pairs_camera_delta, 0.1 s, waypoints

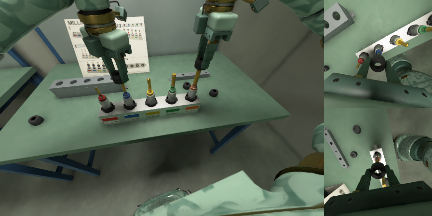R 130 -151 344, 0 64 77, 10 77 -63, 40. L -135 -101 336, -1 62 78, 85 42 -33, 40. Base. Camera 419, 0 -63 -78

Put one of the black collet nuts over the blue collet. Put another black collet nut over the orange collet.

R: position x=+0 y=+13 z=+16 grip=-40 | L: position x=+0 y=+13 z=+16 grip=-10 | base forward=+0 left=+0 turn_left=+0.0
